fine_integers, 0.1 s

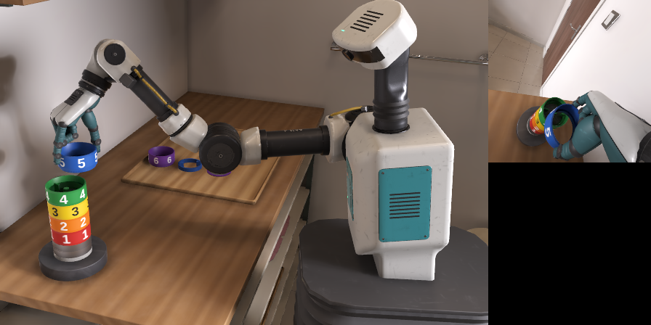R 689 -91 1059, 0 0 -100, 68 73 0, 55, tips 15 -1 125, 15 93 127, 7 45 63, -10 43 56, -22 42 51. Base. Camera 286 959 1543, 3 -91 -42, -100 -5 4
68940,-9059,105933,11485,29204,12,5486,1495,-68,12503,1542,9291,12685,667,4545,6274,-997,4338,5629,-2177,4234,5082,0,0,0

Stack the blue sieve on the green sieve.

69965,-5577,106008,10824,29384,80,3974,1587,2054,12576,1600,7548,12814,668,4499,6311,-1022,4273,5694,-2120,4182,5117,0,2,-2
